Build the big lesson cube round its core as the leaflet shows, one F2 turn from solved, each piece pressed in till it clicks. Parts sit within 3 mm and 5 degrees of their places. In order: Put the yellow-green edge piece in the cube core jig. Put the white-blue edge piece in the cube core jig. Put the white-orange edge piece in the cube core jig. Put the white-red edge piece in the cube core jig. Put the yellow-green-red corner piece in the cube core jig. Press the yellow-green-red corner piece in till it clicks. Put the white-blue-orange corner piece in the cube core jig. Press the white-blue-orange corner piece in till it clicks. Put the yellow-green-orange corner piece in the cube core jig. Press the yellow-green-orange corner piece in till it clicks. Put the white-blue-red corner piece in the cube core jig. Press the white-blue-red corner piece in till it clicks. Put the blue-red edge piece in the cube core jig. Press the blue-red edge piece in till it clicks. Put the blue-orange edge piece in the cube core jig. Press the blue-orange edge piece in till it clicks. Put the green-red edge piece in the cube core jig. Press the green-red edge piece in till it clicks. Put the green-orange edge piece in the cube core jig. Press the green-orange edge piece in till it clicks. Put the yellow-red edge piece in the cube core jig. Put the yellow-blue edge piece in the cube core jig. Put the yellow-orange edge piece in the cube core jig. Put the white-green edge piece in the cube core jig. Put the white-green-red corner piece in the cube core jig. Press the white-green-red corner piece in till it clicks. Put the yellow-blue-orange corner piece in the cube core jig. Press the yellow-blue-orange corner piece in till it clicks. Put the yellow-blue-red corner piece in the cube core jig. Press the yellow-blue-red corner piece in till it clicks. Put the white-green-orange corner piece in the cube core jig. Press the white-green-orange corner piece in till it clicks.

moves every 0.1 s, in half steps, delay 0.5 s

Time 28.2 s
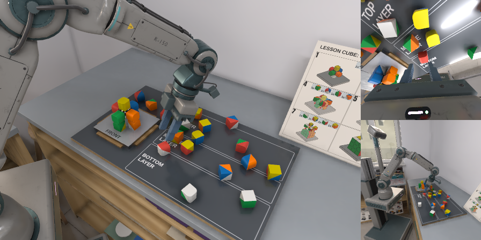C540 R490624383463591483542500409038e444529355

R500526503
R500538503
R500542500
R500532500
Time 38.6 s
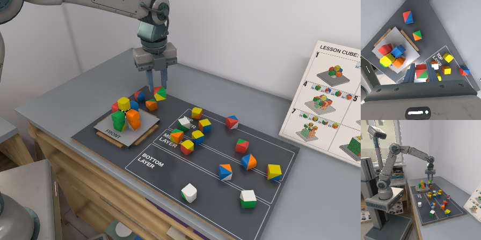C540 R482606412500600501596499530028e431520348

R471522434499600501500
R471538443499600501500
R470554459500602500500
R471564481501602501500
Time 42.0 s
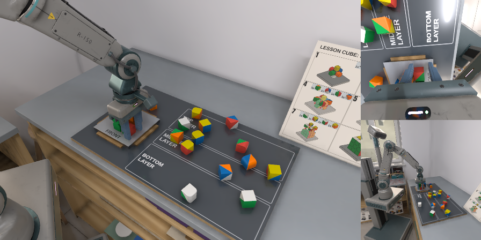C540 R465631389500600500446500416038e420515341

R501492499
R501480499
R496474501
R483482511
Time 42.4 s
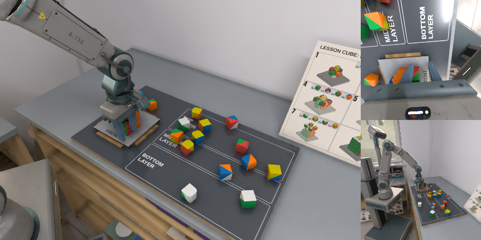C540 R462631388500600500446500416039e417514339

R473496520
R477506516
R491514505
R500518500
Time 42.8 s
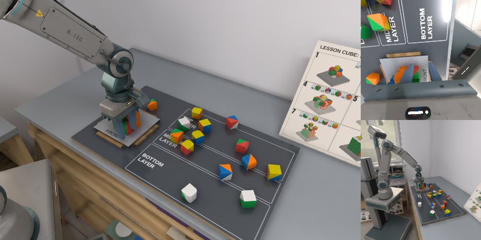C540 R462628388500600500446500416038e417514338

R500520500
hold
R500518500
hold
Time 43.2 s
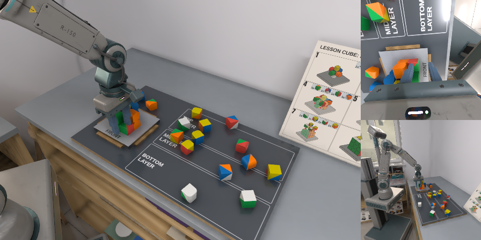C540 R457627391500600500446500416038e415513337

hold
R501500499497496503500
R506486492497488503500
R529478473497460500500
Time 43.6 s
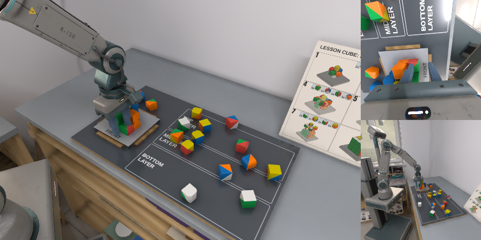C540 R457628391501600501446501416038e415513338

R555478454499432499500
R584484446499414499500
R603488447499408499500
R615490450497408500500
R620492453497408500500
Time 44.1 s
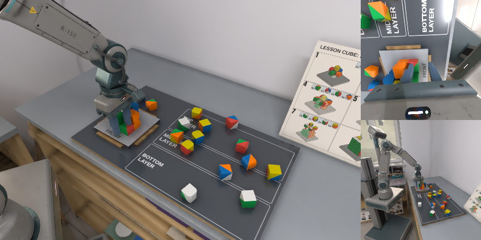C540 R458627391500600500449500414038e415513337

R620494456499410499500
R619496457500410500500
R621498460499410499500
R621502463499408499500
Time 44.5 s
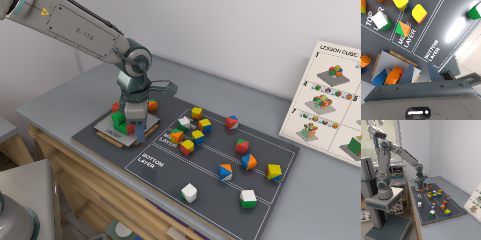C540 R474624380500600500504500400038e419513334

R614506467499406499500
R603512469499408499500
R573516478500422497500
R543516487501440499500
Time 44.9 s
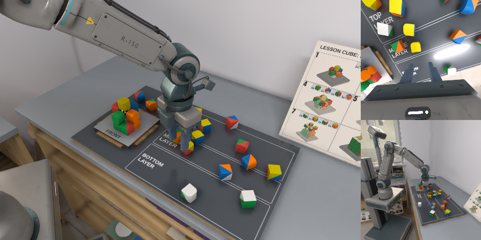C540 R503622370499600500571501430038e433518336

R517508495500468500500
R506502500499490499500
R499500501
hold
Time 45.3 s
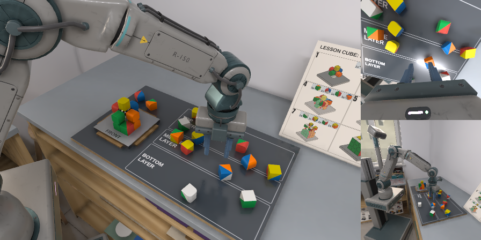C540 R526624363499600500599501489038e451526334

R500504500
R501520504
R501536507
R500540506
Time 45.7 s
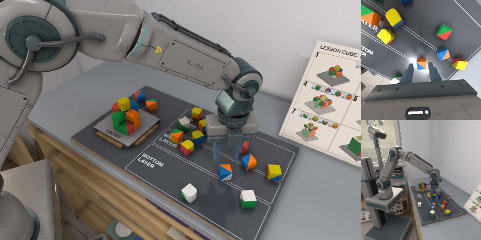C540 R530626362500600500600501509038e456529333

R499530501
R499520499
R501514499
R500508500
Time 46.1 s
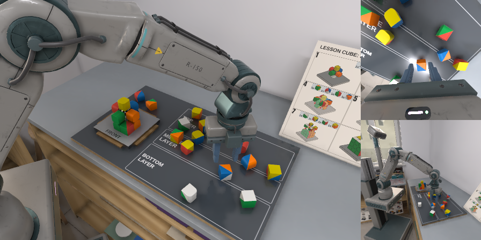C540 R530627363500600500600500509038e456530333

hold
hold
R500498500500500500461
hold
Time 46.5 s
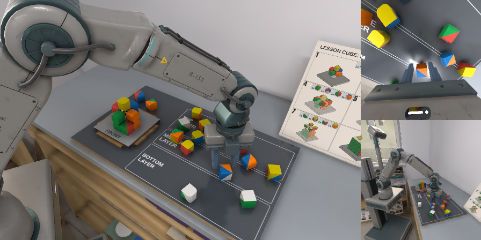C540 R530634363500600500600500509038e459532334

R500500500
hold
hold
hold
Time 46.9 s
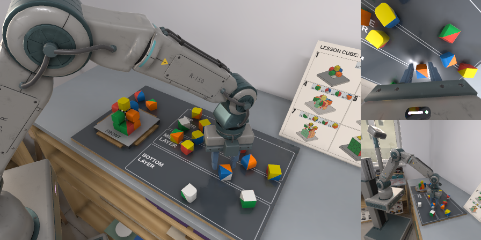C540 R529635363500600500600500509037e459532334

R500472500500502500500
R499444501500512500500
R487418512501542499500
R475410529501574501500
R456422550501588501500
R439448566501592501500
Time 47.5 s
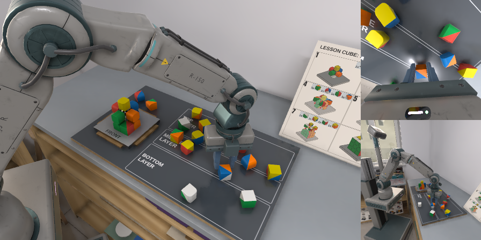C540 R530635363500600500600500509028e459532334

R424474577500592500500
R417492584500592500500
R415506585501592501500
R411516584501592501500
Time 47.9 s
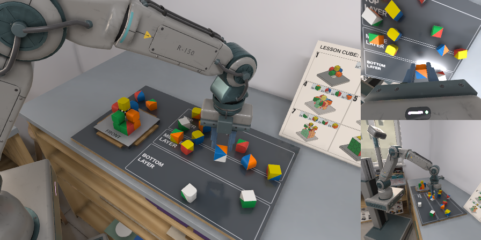C540 R527619366500600500598500479028e452527335

R410526579501592501500
R407530574501592501500
R409532564501592501500
R411532554503590500500
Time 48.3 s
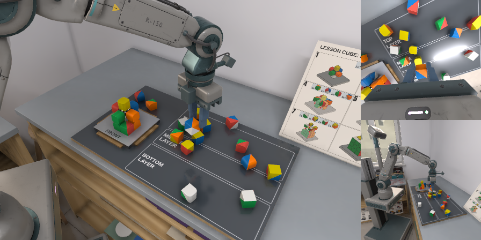C540 R510613384501600500557499418028e440522342

R427524533503576500500
R449514513501556501500
R474508502501530501500
R493504501500510500500
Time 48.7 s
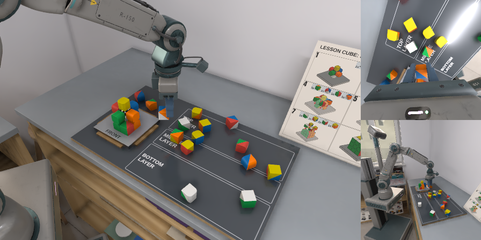C540 R490618400500600500493500400028e431521349

R500500500
hold
R499502499
R493516498
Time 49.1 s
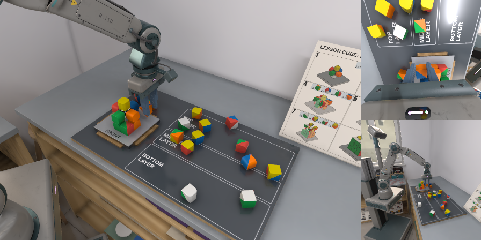C540 R476623406500600500446500416028e423519352

R486530497
R486534497
R490530495
R494522497
R497514497500500500510
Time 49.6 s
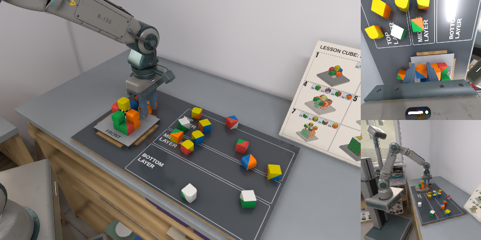C540 R476623406500600500445500417028e423519352

R499506499
hold
hold
hold
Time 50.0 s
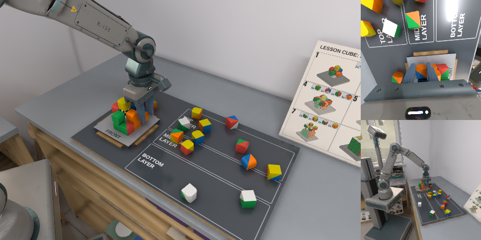C540 R474629405500600500445500416028e423520353

hold
R509498497
R519498496
R525500512
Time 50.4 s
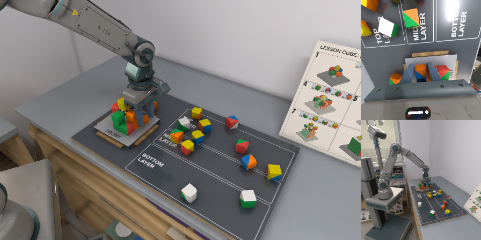C540 R473631405500600500445500416038e424520354

R525500529
R508500529
R491500517
R486500511
R490500507
R500496500
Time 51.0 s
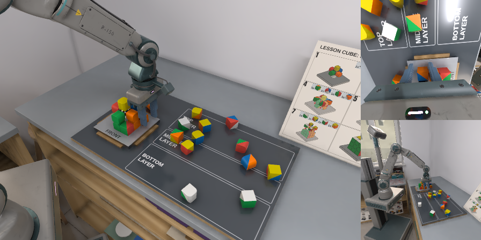C540 R476631405500600500445500416038e425521355

R503492497
R503480497
R499472501
R483480511
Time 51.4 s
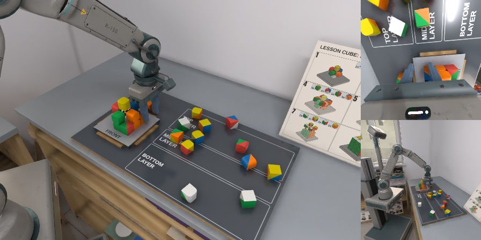C540 R476631410500600500445500416038e426523357

R471496519
R478508515
R491514505
R497518500
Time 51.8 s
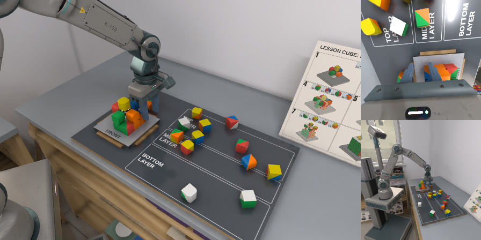C540 R476629410500600500445500416038e425522356

R497516500
R497518500
hold
hold
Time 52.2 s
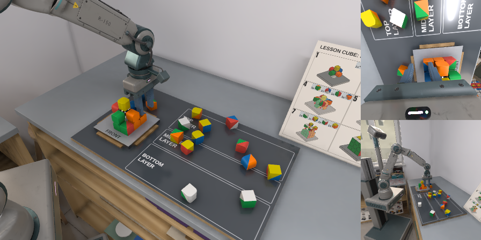C540 R472627413500600500445500416038e423521356

R500500500
R506484497
R532476481501498499500
R561476462
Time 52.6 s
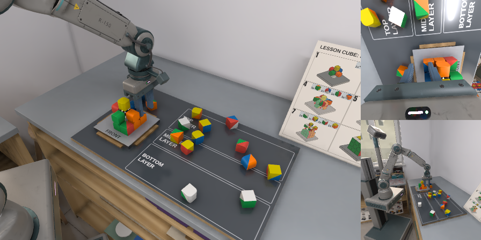C540 R472628413500600500445500417038e423522357

R579482444500498500500
R583486433500496500500
R583490425500496500500
R579498426500496500500
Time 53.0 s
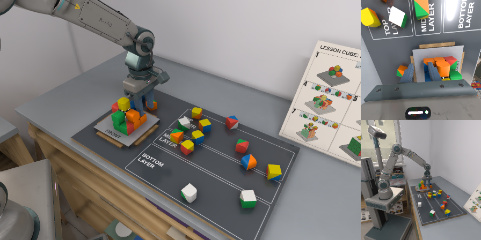C540 R472627413500600500445500416038e423522356

R561510442
R539518463500498500500e520510503
R519514482
hold
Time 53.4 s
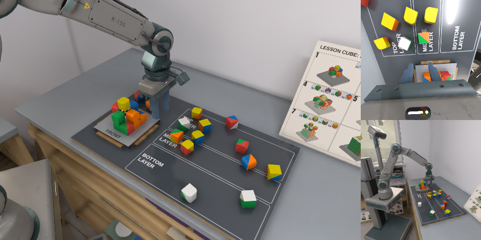C540 R487623402500600500447500415038e428521352

hold
hold
R500520503500498500500
R500540506
